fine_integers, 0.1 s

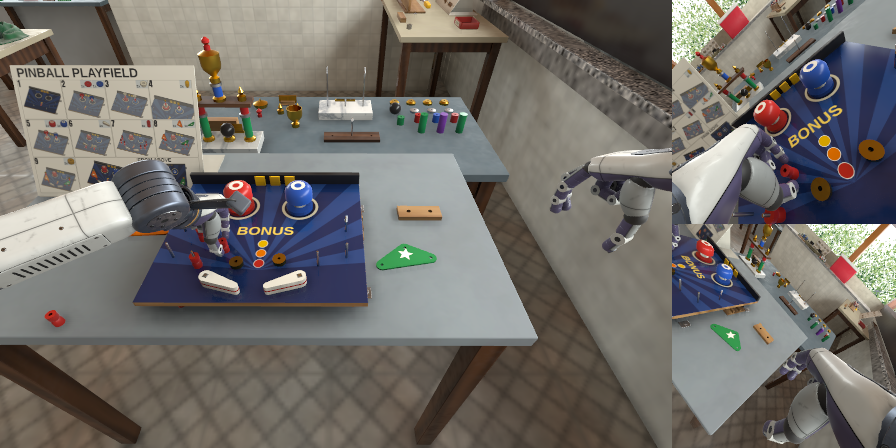R 382 -436 1007, 0 0 -100, 99 10 0, 67, tips 15 5 125, 24 88 126, 6 88 125, -10 40 66, -21 39 60. L 595 99 870, 0 0 -100, -97 22 0, 15, tips 15 -26 124, 15 -68 126, 7 -44 74, -10 -40 66, -21 -39 59. Base. Head -13 44. Camera 130 -18 1330, 70 -16 -70, -22 -98 0
38238,-43572,100702,21016,23310,30,6747,1487,539,12459,2387,8801,12572,620,8772,12506,-978,4003,6599,-2136,3867,5971,59499,9889,86983,19557,-24577,11,1501,1525,-2570,12450,1519,-6775,12580,670,-4367,7419,-992,-4028,6588,-2142,-3930,5929,0,0,0,-2210,7687

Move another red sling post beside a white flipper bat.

38267,-43582,100685,20995,23339,6,6791,1491,514,12461,2384,8804,12569,623,8777,12501,-982,3995,6599,-2099,3880,5898,59523,9888,87004,19555,-24576,13,727,1525,-3070,12450,1519,-6075,12580,662,-4385,7363,-1009,-4006,6574,-2081,-3951,5939,4,17,-1,-2210,7687
